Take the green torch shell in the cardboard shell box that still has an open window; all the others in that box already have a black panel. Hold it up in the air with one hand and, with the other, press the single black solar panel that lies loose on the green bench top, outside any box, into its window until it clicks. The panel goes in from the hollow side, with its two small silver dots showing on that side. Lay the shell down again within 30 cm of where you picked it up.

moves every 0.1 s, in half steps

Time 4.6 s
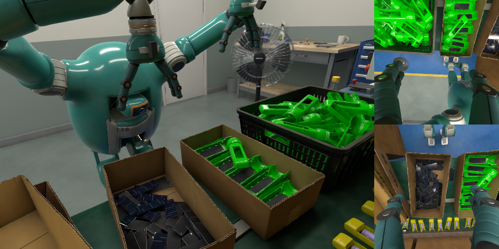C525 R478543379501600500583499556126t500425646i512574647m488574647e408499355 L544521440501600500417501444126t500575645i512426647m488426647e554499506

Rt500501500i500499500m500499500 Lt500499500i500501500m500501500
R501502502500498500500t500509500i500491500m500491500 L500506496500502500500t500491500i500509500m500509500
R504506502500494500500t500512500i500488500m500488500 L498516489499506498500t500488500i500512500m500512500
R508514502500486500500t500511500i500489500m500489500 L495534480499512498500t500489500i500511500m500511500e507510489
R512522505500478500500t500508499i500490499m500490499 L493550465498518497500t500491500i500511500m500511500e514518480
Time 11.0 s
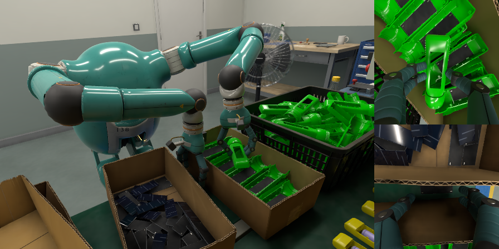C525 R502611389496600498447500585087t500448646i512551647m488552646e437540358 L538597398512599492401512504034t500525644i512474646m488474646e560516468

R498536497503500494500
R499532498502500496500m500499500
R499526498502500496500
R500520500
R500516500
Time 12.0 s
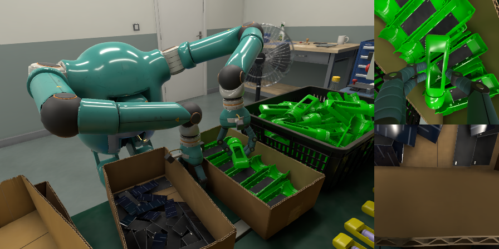C525 R502619389501600499447501585078t500451645i512546646m488545646e435545357 L538597398512599492401512504034t500525644i512474646m488474646e560516468

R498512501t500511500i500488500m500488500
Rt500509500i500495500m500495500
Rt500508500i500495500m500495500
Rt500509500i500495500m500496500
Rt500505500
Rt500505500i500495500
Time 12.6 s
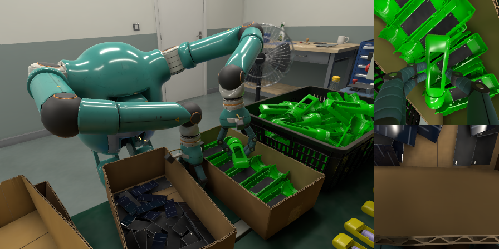C525 R502619389501600499447501585063t500458645i512538646m488537646e435545357 L538597398512599492401512504034t500525644i512474646m488474646e560516468

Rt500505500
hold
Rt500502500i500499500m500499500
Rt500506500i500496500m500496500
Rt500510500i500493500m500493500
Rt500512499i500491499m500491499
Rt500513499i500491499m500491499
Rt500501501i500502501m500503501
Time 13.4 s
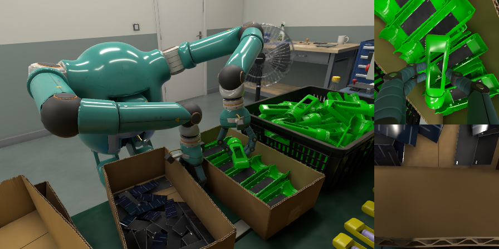C525 R502619388501600499448502585046t500466644i512529646m488529646e435545357 L538597398512599492401512504034t500525644i512474646m488474646e560516468

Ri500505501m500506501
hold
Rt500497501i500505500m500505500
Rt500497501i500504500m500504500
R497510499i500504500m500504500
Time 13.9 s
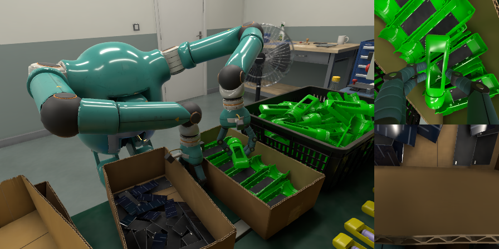C525 R502619389501600499448502585054t500465645i512535646m488535646e435545357 L538597398512599492401512504034t500525644i512474646m488474646e560516468

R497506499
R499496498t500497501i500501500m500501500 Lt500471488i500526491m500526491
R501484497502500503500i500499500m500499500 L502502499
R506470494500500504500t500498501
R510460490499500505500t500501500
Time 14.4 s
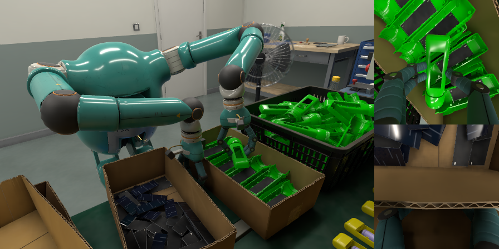C525 R502614388499600499447500585058t500462646i512536646m488537646e436543357 L538597398512599492401512504034t500525645i512474646m488474646e560516468

R515460482497500506500t500492499i500509500m500509500
R519464473495500507500t500486499i500515500m500515500
R524474465495500507500
R526484462497500506500t500491500e519484517
R526492462498500504500
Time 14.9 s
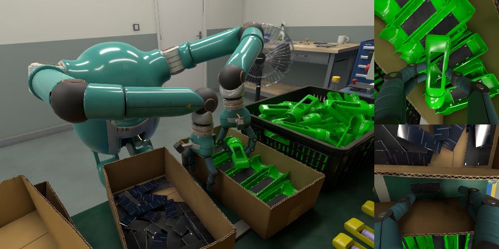C525 R508607379493600496447499585085t500448645i512550646m488551646e440538361 L538597398512599492401512504034t500525645i512474646m488474646e560516468

R523496464
R518500471
R511500480
R507500489
hold
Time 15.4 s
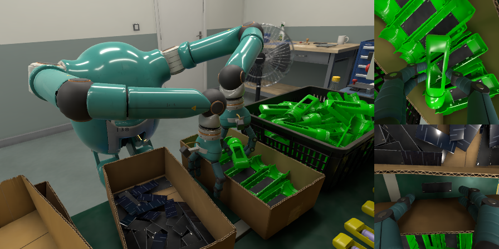C525 R511606373493600496447500585087t500447646i512551646m488551646e442538362 L538597398512599492401512504034t500525645i512474646m488474646e560516468

hold
hold
R500506500
R499512498501500497500
R499522498504500495500
R498530497505500493500
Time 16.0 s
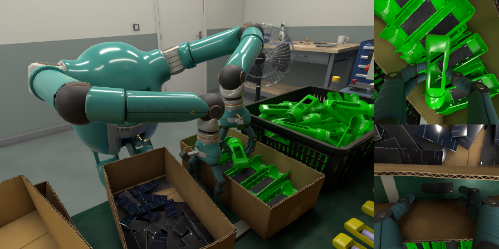C525 R511610373495600497447500585087t500447646i512551646m488551646e441540362 L538597398512599492401512504034t500525645i512474646m488474646e560516468

R500534496505502493500
R500534496505502493500
R499532498
R499528498501500497500
R500522500
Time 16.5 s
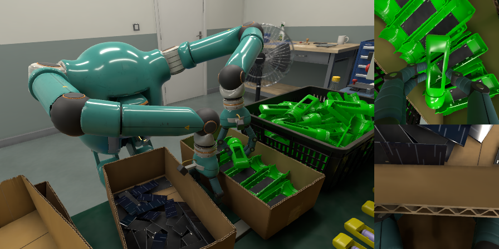C525 R511618373500600500448500586087t500447646i512551646m488551646e439546360 L538597398512599492401512504034t500525645i512474646m488474646e560516468

R500516500
R500510500
R500508500
hold
R500508500
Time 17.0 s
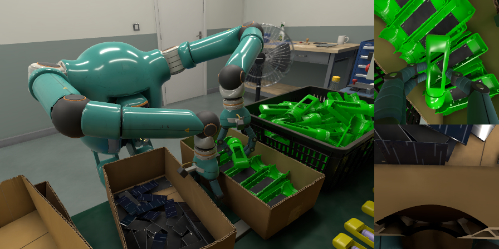C525 R511619373500600500448500586087t500447646i512551646m488552646e439547360 L538597398512599492401512504034t500525645i512474646m488474646e560516468

Rm500500501
Rt500507500i500495501m500494501
Rt500514500i500487501m500487501
Rt500512500i500487500
Ri500488500m500488500
Rt500493500i500495500m500494500
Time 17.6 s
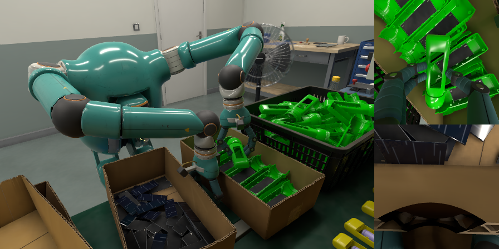C525 R511619373500600501448499585069t500458646i512543646m488545647e439547360 L538597398512599492401512504034t500525645i512474646m488474646e560516468

R499510498t500497500i500498500m500497500
Rt500502500i500495500m500496500
Rt500510500i500493500m500493500
hold
hold
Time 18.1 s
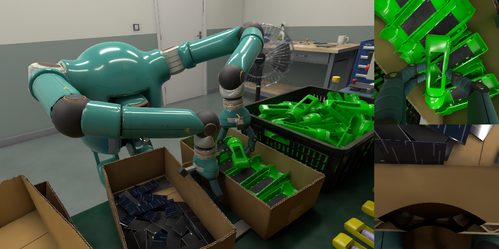C525 R511619373500600501448499586067t500459646i512542646m488543646e439547360 L538597398512599492401512504034t500525645i512474646m488474646e560516468

hold
hold
R500506496 L502494499
R500502496 L502484499
R501492497 L500468500t500474487
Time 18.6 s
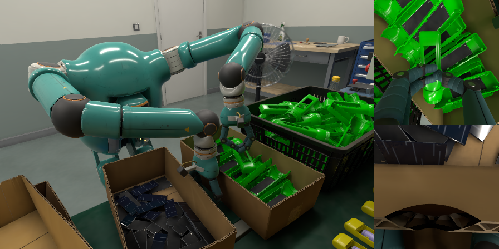C525 R511619373500600500448500585064t500460646i512541647m488541646e439547360 L538595398512599492401512504000t500501636i512494639m488494639e560516468

R501478497e499480498 L499450498499500503500t500488495i500511497m500511497
R500460500t500503499 L496444498498500508500t500514510i500490507m500490507
R500468500 L496462498498498508500t500513510i500492507m500492507
R500488500 Lt500510508i500495505m500495505
Lt500501503i500500502m500500502
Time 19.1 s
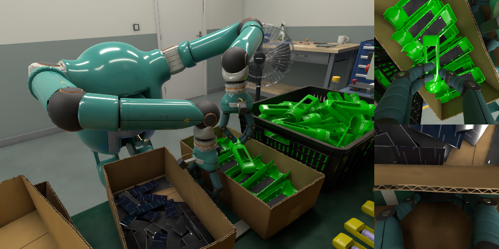C525 R511613373500600500448500586064t500459645i512540647m488540647e438542359 L537586397508599491400508503007t500512644i512488646m488488646e560513471

R500500500 L500500500t500496501i500503501m500503501
Lt500495500i500504500m500504500
Lt500495500i500505500m500505500
Li500505500m500505500
Lt500493497i500506498m500506498
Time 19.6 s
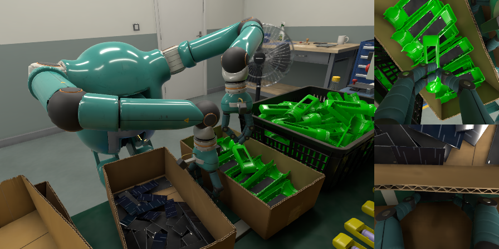C525 R511613373500600500448500586064t500459645i512540647m488540647e438542359 L537586397508599491400508503000t500506645i512494647m488494647e560513471

Lt500482490i500515493m500515493
Lt500472481i500522487m500522487
Lt500476484i500519489m500519489
Lt500484490i500513493m500513493
Lt500492496i500507497m500507497
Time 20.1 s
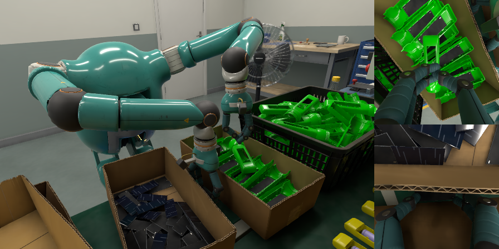C525 R511613373500600500448500586064t500459645i512540647m488540647e438542359 L537586397508599491400508503000t500500643i512497645m488497645e560513471

Lt500498499i500502499m500502499
Lt500501500i500499500m500499500
L502502499t500513502i500489502m500489502
L503502498503498501500t500526503i500477503m500477503
L503504498t500537503i500464502m500464502
L504504495504496500500t500531500i500471500m500471500
L507506496505496501500t500519499
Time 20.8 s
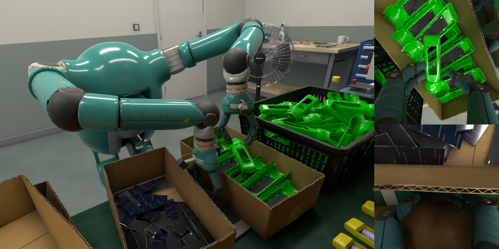C525 R511613373500600500448500586064t500459645i512540647m488540647e438542359 L538586397508600494400508501049t500533646i512467648m488467648e560513470

L509506495505496501500i500493499m500493499
L509508495505496501500
L507508496507496500500
L509506495507494500500
L509506495504494500500t500499501i500501500m500501500
